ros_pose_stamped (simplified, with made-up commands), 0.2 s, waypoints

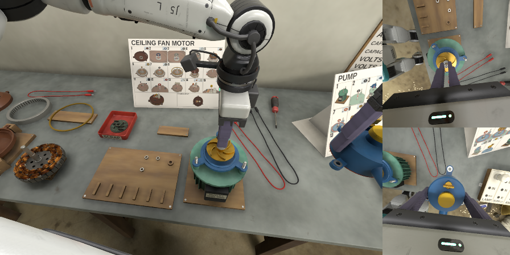R 451 -286 261, 0 0 -100, 15 -99 0, 108. L 427 14 217, 0 0 -100, 99 15 0, 12. Base. Head 15 48. Camera 147 20 560, 65 18 -74, 26 -97 0
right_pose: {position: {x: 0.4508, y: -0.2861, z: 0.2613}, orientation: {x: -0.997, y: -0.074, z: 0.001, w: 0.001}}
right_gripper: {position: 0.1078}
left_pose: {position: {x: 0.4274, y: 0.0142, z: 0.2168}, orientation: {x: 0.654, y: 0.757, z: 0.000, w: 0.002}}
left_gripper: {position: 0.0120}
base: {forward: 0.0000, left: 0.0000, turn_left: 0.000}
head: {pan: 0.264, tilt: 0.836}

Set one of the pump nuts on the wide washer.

right_pose: {position: {x: 0.4501, y: -0.2856, z: 0.2659}, orientation: {x: -0.997, y: -0.074, z: 0.001, w: 0.001}}
right_gripper: {position: 0.0976}
left_pose: {position: {x: 0.4271, y: 0.0151, z: 0.2088}, orientation: {x: 0.654, y: 0.757, z: 0.000, w: 0.002}}
left_gripper: {position: 0.0000}
head: {pan: 0.266, tilt: 0.835}
